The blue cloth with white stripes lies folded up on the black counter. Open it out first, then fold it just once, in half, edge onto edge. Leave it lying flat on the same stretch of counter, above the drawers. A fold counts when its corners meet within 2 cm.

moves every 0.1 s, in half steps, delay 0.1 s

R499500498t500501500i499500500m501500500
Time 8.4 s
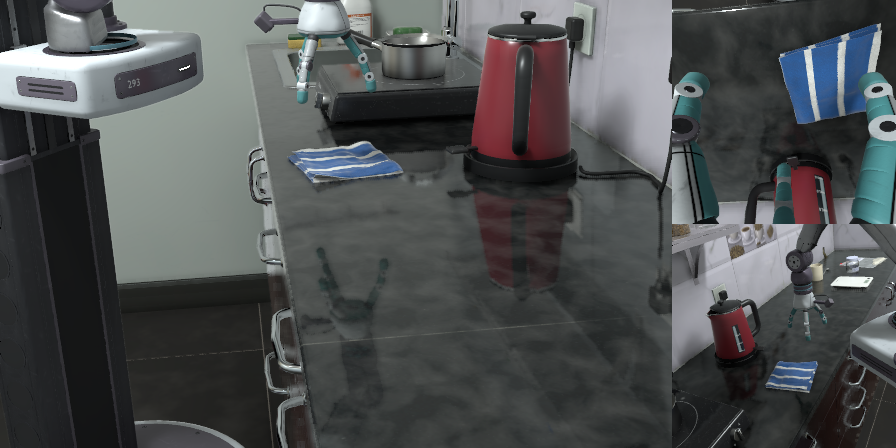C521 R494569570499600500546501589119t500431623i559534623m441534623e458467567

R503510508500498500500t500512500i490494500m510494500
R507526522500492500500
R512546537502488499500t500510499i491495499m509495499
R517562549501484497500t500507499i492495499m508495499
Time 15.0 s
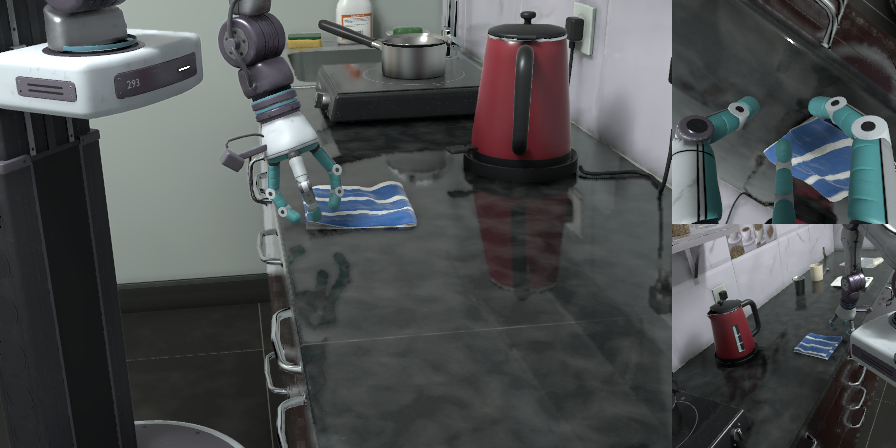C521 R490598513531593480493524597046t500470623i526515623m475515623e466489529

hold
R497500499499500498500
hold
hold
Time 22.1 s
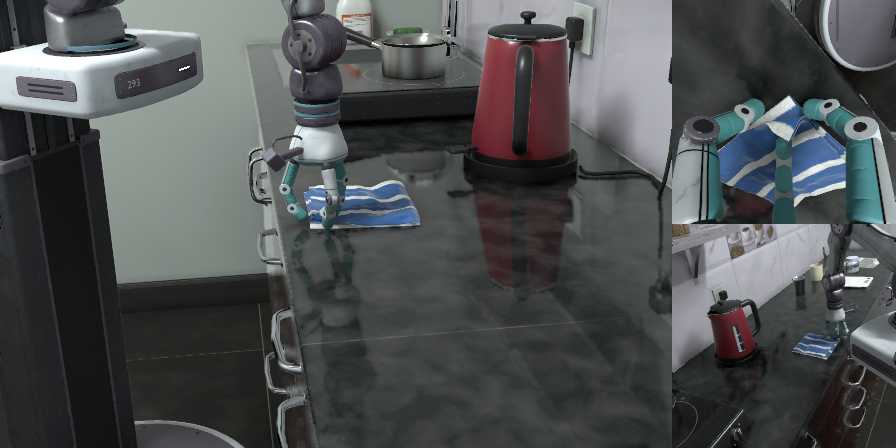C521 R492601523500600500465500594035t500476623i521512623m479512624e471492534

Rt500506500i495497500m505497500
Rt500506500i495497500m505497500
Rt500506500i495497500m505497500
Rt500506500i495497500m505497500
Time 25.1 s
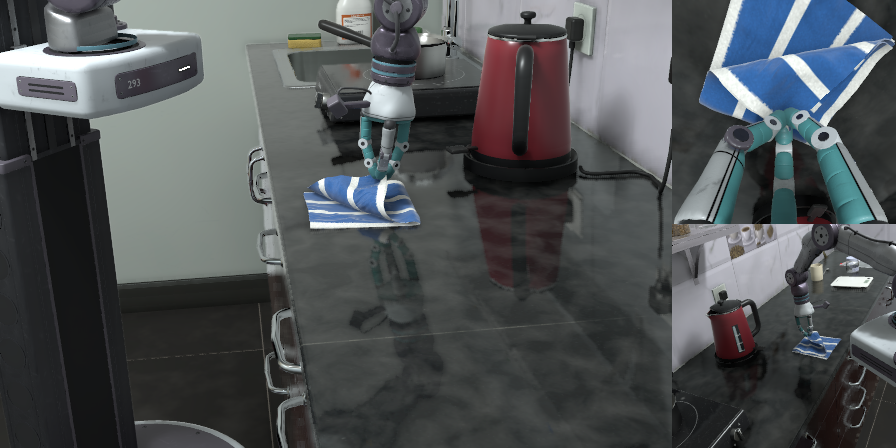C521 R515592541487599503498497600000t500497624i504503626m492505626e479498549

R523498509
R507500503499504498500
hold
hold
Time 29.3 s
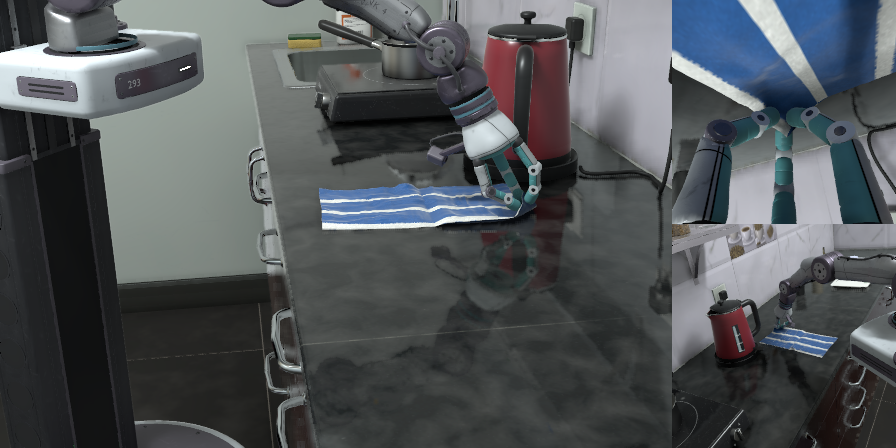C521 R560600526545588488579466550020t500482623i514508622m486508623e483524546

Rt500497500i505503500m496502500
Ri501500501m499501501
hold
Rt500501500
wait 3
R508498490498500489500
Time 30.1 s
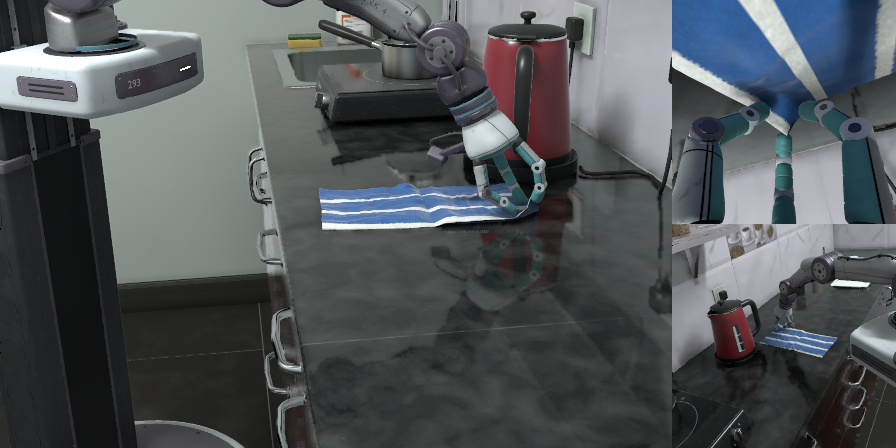C521 R560600526545588488579466550028t500479623i518511623m482511623e483524546

R522498482493500478500
R528496477492500472500
R528488480493500474500
R509464492497500492500
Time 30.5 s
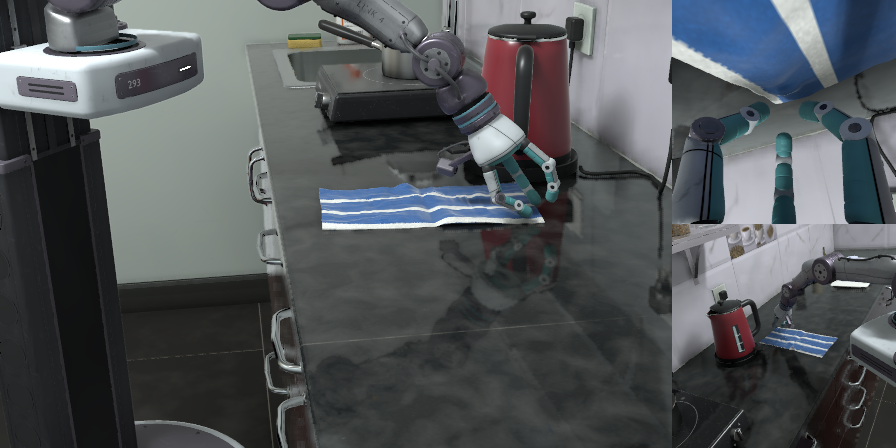C521 R565599523557580484574457552028t500479623i518511623m482511623e483525545

R489444505504500514500t500494500i505503500m495503500
R470448516510500527500t500489500i509505500m491505500
R460464523509500530500
R455482526510500531500
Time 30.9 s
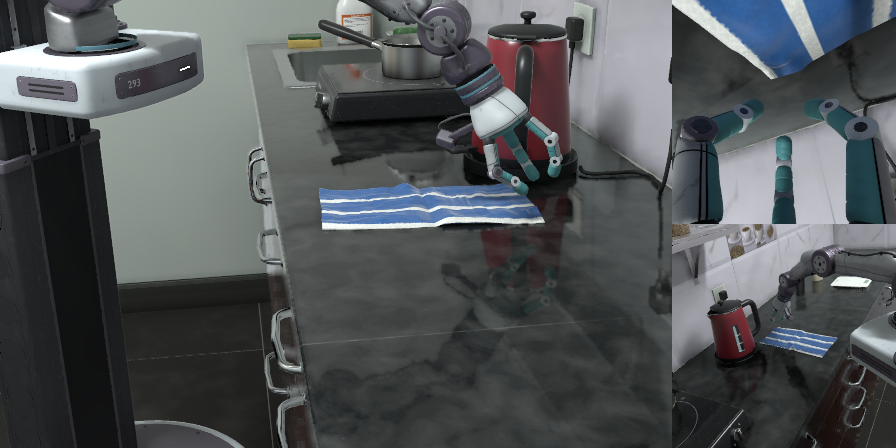C521 R562590524549586487578463551041t500472623i523514624m476514623e483518545

R453494527509500530500
R462500522506500525500
R472500515505500518500
R483498511504500510500
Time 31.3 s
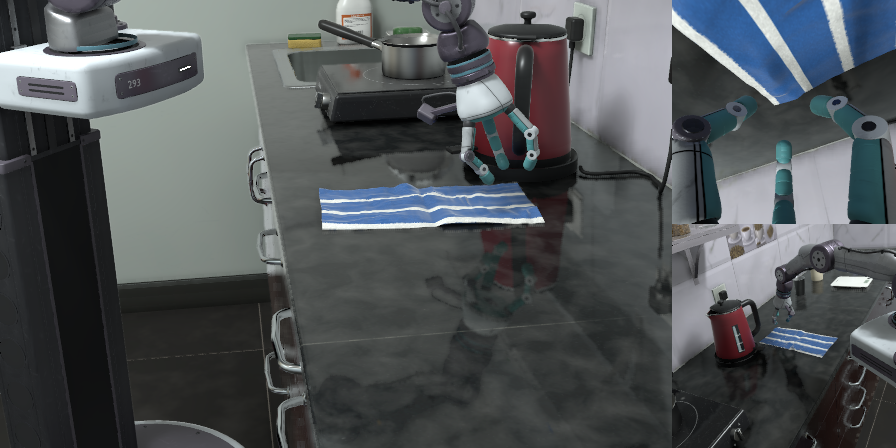C521 R554589530531595492584476549049t500469623i527516623m473516623e483515547

hold
hold
hold
R475502509502502499500i498499499m502499499
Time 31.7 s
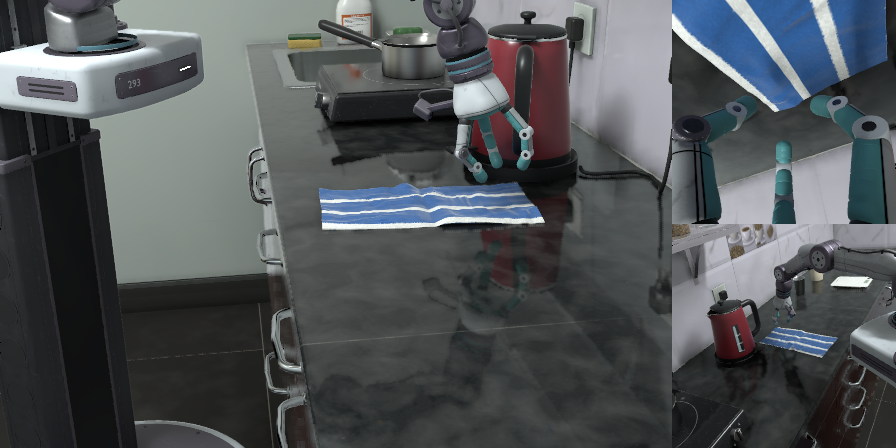C521 R553589531530595493584477549049t500469623i527516623m473516623e483514547

R449504520502504499500t500504499i494496498m506496498
R423502532503506498500t500500501i499500500m501500500
R409502539504508495500t500504499i495497499m505497499
R400504544505508497500t500500501i502501501m498501501
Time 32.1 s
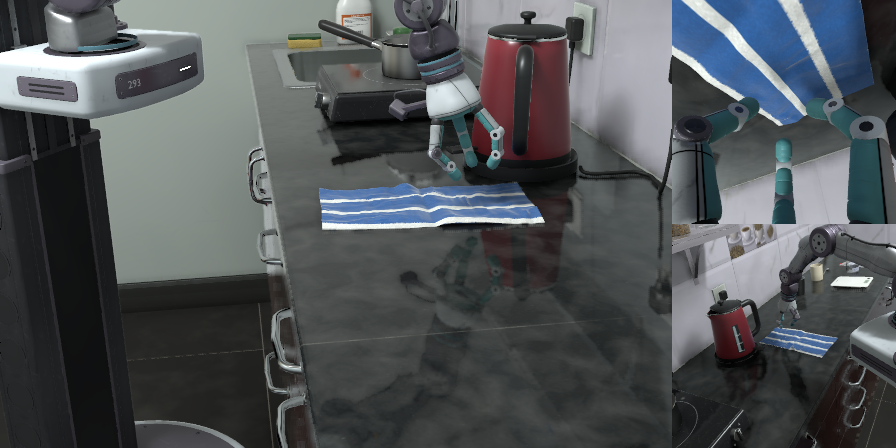C521 R542590536531595493586475545044t500470623i524514623m476514623e481502549

R398506545505508497500
R400506544505508497500
R400506544506508498500t500499500i502501500
R400506544506508498500
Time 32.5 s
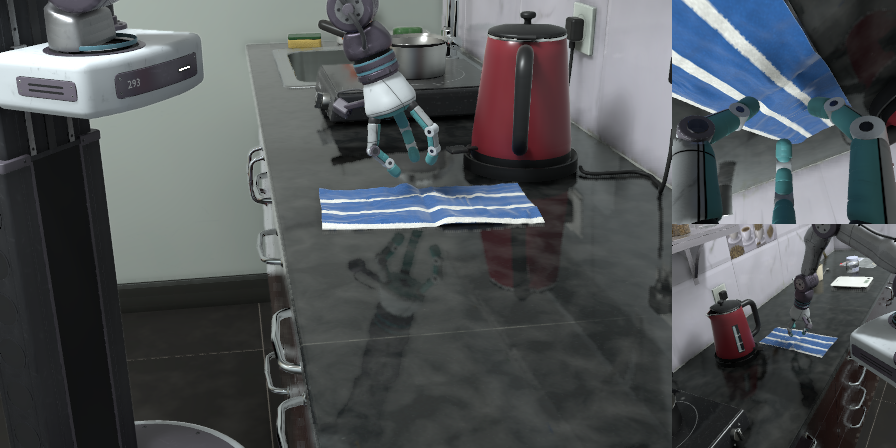C521 R522590545535594494587470539045t500470624i525514623m475515623e475488553

R400506544508508497500
R402506543508510497500
R406508543508508497500
R425520535506506498500
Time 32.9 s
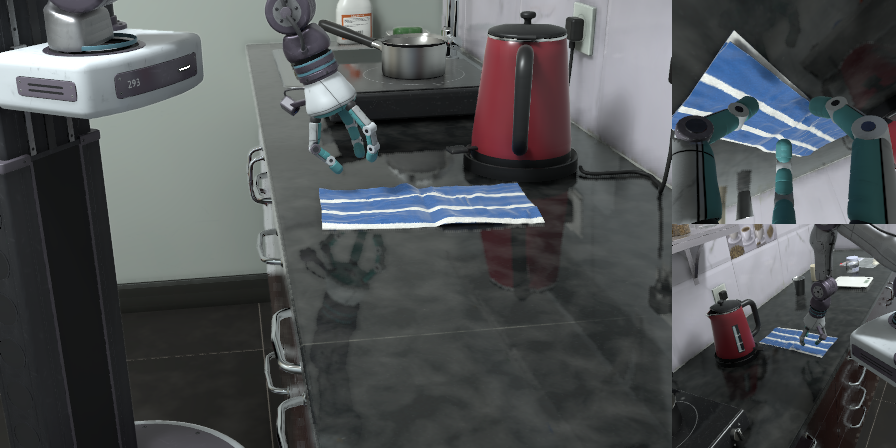C521 R502591555537593496589466532046t500470623i526515623m475515623e472482557

R448534526504504500500
R472540515
R488538507
R496522500500500500500
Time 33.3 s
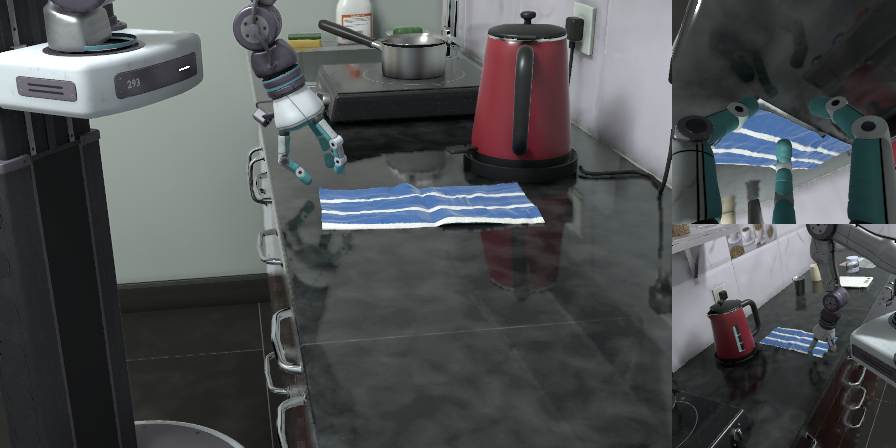C521 R493598560537593498589465529046t500470623i526515623m475515623e475487560

R497508499
hold
R499498498500500500500
hold
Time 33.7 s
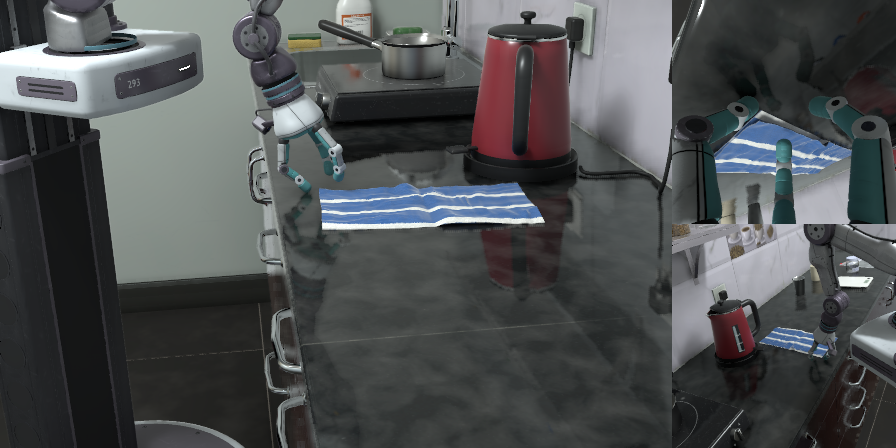C521 R493600560537593498589465529046t500470623i526515623m475515623e477490561

hold
R505498492
R510496489
R512494485
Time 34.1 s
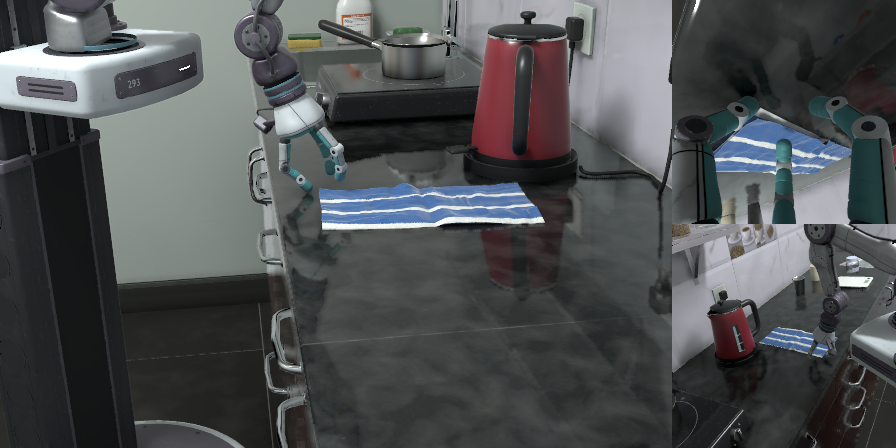C521 R493600559537593497589465529046t500470623i526515623m475515623e477490560

R512492485500500500500
R510490486498500501500
R510486486
R512488485
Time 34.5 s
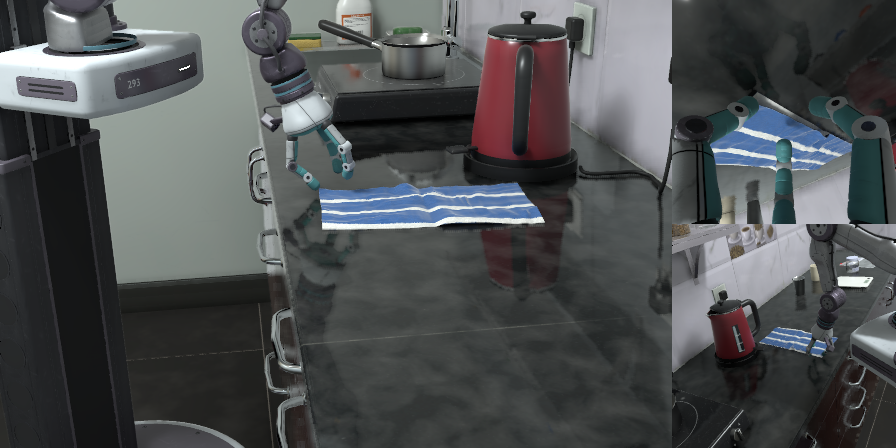C521 R496598557537593497589466529046t500470623i526515623m475515623e476488559

R514492484499500498500
R515496483499500498500
R514498484
R509498487500500500500
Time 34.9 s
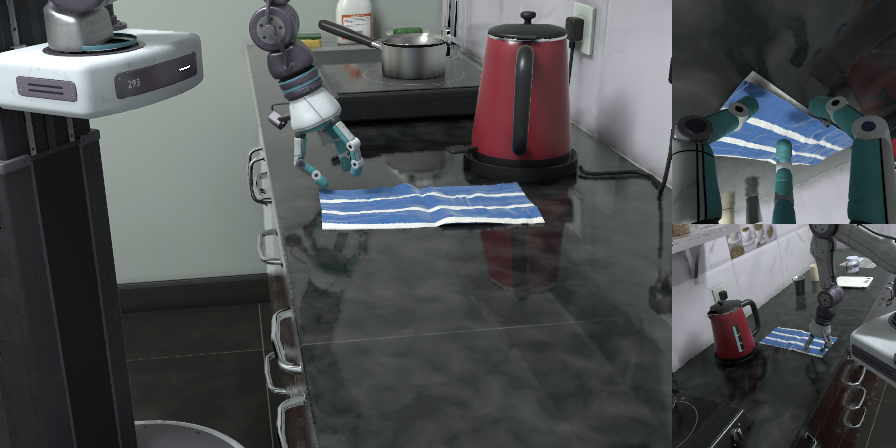C521 R499597554537593495589466530046t500470623i526515623m475515623e475486557

hold
R498500497500500500500
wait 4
R498500497
hold
hold
hold
R488500507
